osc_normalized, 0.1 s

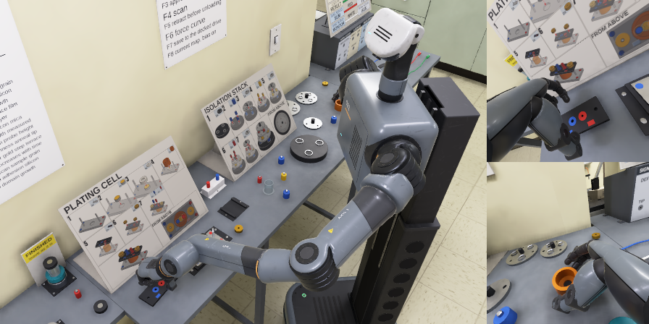R -66 -694 25, 72 27 -64, 36 -93 0, 66, tips 17 6 124, 27 88 125, 6 89 124, -13 40 67. L 694 192 38, 1 0 -100, -87 50 -1, 38, tips 17 -9 115, 27 -84 116, 6 -44 74, -13 -40 67. Base. Camera 505 948 1167, -6 -74 -67, -100 8 0

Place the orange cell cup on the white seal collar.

[0.000, 0.000, 0.000, 0.000, 0.000, 0.000, -0.26, 0.000, 0.013, 0.000, -0.004, -0.016, 0.000, 0.000, -0.015, 0.000, 0.000, 0.000, 0.000, 0.000, 0.000, 0.000, 0.000, 0.000, 0.000, 0.20, 0.000, 0.000, 0.000, 0.000, 0.000, 0.000, 0.000, 0.000, 0.000, 0.000, 0.000, 0.000, 0.000, 0.000, 0.000]
